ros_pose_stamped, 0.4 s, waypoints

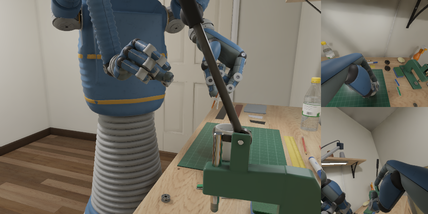R 727 -69 263, 77 52 -37, 63 -52 57, 13, tips 29 47 176, 31 103 179, 11 70 119, -19 65 107. L 767 77 209, 36 -43 -83, -57 -80 18, 0, tips 27 -62 196, 30 -90 198, 11 -72 101, -19 -69 90. Camera 1374 -383 344, -89 39 -24, 40 91 0
right_pose: {position: {x: 0.7272, y: -0.0687, z: 0.2632}, orientation: {x: 0.670, y: 0.487, z: 0.559, w: 0.022}}
right_gripper: {position: 0.0131}
right_thumb: {thumb_x: 0.0292, thumb_y: 0.0473, thumb_z: 0.1761}
right_index: {index_x: 0.0315, index_y: 0.1028, index_z: 0.1790}
right_middle: {middle_x: 0.0109, middle_y: 0.0699, middle_z: 0.1192}
right_ring: {ring_x: -0.0188, ring_y: 0.0645, ring_z: 0.1067}
left_pose: {position: {x: 0.7672, y: 0.0767, z: 0.2088}, orientation: {x: 0.918, y: -0.266, z: 0.243, w: 0.166}}
left_gripper: {position: 0.0000}
left_thumb: {thumb_x: 0.0271, thumb_y: -0.0619, thumb_z: 0.1964}
left_index: {index_x: 0.0301, index_y: -0.0896, index_z: 0.1980}
left_middle: {middle_x: 0.0112, middle_y: -0.0722, middle_z: 0.1007}
left_ring: {ring_x: -0.0193, ring_y: -0.0691, ring_z: 0.0901}

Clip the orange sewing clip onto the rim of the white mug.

right_pose: {position: {x: 0.7273, y: -0.0699, z: 0.2632}, orientation: {x: 0.670, y: 0.487, z: 0.559, w: 0.021}}
right_gripper: {position: 0.0133}
right_thumb: {thumb_x: 0.0293, thumb_y: 0.0469, thumb_z: 0.1762}
right_index: {index_x: 0.0315, index_y: 0.1027, index_z: 0.1789}
right_middle: {middle_x: 0.0109, middle_y: 0.0699, middle_z: 0.1190}
right_ring: {ring_x: -0.0188, ring_y: 0.0645, ring_z: 0.1068}
left_pose: {position: {x: 0.7632, y: 0.0761, z: 0.1697}, orientation: {x: 0.938, y: -0.245, z: 0.236, w: 0.058}}
left_thumb: {thumb_x: 0.0294, thumb_y: -0.0791, thumb_z: 0.1904}
left_index: {index_x: 0.0324, index_y: -0.0748, index_z: 0.1924}
left_middle: {middle_x: 0.0112, middle_y: -0.0722, middle_z: 0.1006}
left_ring: {ring_x: -0.0193, ring_y: -0.0692, ring_z: 0.0901}
